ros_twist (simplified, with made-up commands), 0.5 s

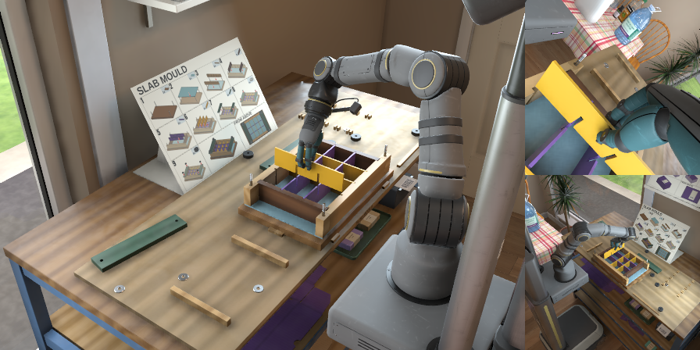R 406 -104 136, 1 4 -100, -9 100 4, 0, tips 13 35 105, 18 47 106, 3 46 105. Base. Camera -187 883 879, 49 -67 -56, -81 -59 -1

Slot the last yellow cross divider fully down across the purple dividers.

twist: {linear: {x: -0.001, y: 0.000, z: -0.017}, angular: {x: 0.01, y: 0.00, z: 0.00}}
gripper: {position: 0.000}
thumb: {thumb_x: 0.000, thumb_y: 0.000, thumb_z: 0.000}
index: {index_x: 0.000, index_y: 0.000, index_z: 0.000}
middle: {middle_x: 0.000, middle_y: 0.000, middle_z: 0.000}
cmd_vel: {linear: {x: 0.000, y: 0.000}, angular: {z: 0.000}}
